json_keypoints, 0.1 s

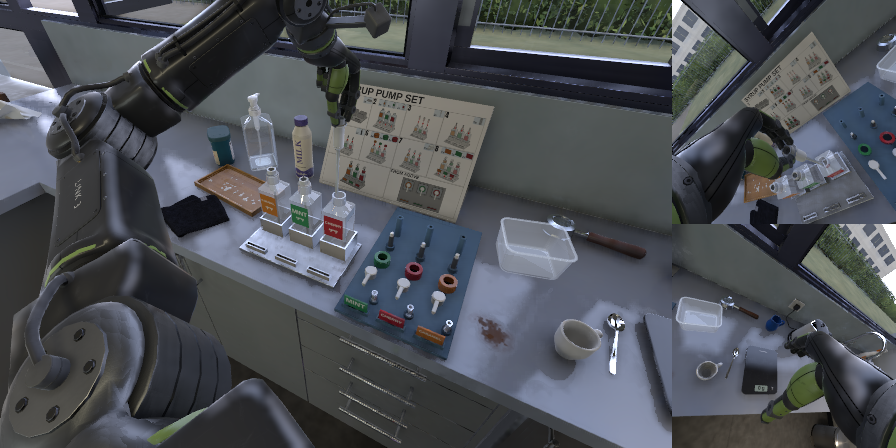R 585 -108 372, 0 0 -100, 100 0 0, 96, tips 15 -12 123, 21 106 124, 4 106 125, -13 107 122, -28 104 102. L 462 481 342, -1 4 -100, -94 -35 -1, 12, tips 15 -32 124, 24 -59 125, 6 -60 126, -10 -43 56, -22 -42 51. Base. Head 48 41. Camera 80 65 580, 50 56 -66, 74 -67 0
{"right": {"points": [584.9, -107.5, 491.6, 526.5, -107.7, 371.8, 642.5, -107.7, 371.5], "thumb": [15.0, -12.0, 123.1], "index": [21.1, 105.6, 124.2], "middle": [4.0, 106.3, 125.3], "ring": [-12.5, 106.7, 121.6], "little": [-28.1, 104.4, 102.2]}, "left": {"points": [463.3, 476.5, 461.5, 447.4, 475.8, 341.5, 477.3, 487.0, 341.7], "thumb": [14.9, -32.3, 124.2], "index": [23.7, -58.5, 125.4], "middle": [6.1, -60.0, 125.6], "ring": [-10.0, -43.2, 55.9], "little": [-21.8, -41.9, 51.0]}, "base": [0.0, 0.0, 0.000], "head": [0.840, 0.712]}

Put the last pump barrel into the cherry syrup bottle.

{"right": {"points": [585.1, -107.7, 491.6, 526.9, -107.8, 371.7, 642.9, -107.8, 371.4]}, "left": {"points": [464.6, 477.8, 456.0, 453.5, 478.3, 336.1, 472.2, 485.3, 336.0], "thumb": [16.0, -48.5, 118.9], "index": [22.5, -50.7, 122.1], "middle": [5.7, -49.8, 121.3], "ring": [-10.1, -43.5, 55.8], "little": [-21.1, -41.0, 51.6]}, "base": [0.0, 0.1, 0.000]}
